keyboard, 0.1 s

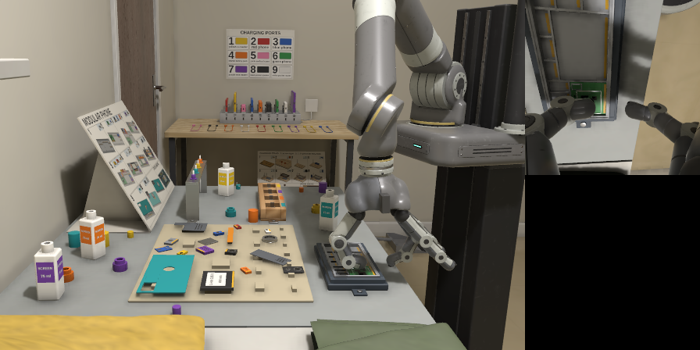R 219 377 904, 8 100 0, 100 -8 3, 36, tips 0 -33 157, 30 123 159, 0 26 158, -30 119 162. Camera 407, 0 23 97, 100 -2 0

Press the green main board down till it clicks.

> d1 f4 z6 ring 0 -1 1
